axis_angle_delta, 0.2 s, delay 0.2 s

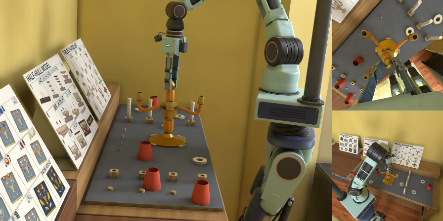R 440 14 1052, 1 -1 -100, -19 -98 1, 36. Base. Camera 8 1759 1418, 24 -94 -26, -96 -26 6

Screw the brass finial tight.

position: 0.0 0.0 0.0; rotation: 0.10 -0.05 -0.99 0.1; gripper: 2.1
base: 0.0 0.0 0.0
